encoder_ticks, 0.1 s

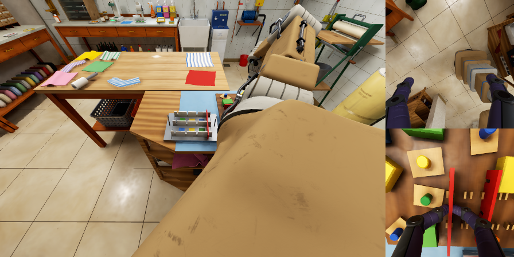R joints 4 105 -67 64 -34 37 -46, 93 -760 55, 0 0 -100, -50 87 0, 0, tips 0 -7 145, 0 9 146. L joints -18 146 36 110 -69 49 -122, 330 335 340, 0 0 -100, 0 -100 0, 126, tips 0 75 146, 0 -74 147. Torso joints 580. Base. Head -60 50. Camera 54 -69 565, 32 -55 -77, -87 -50 0
2097,3238,1289,2773,1663,2472,1530,0,0,-7,145,0,9,146,1842,3714,2455,3302,1258,2610,656,126,0,75,146,0,-74,147,580,0,0,2048,1367,2618

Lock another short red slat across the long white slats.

2101,3299,1299,2826,1648,2484,1520,0,0,14,132,0,-23,126,1842,3714,2454,3302,1258,2609,655,126,0,75,146,0,-74,147,580,0,0,2048,1367,2618
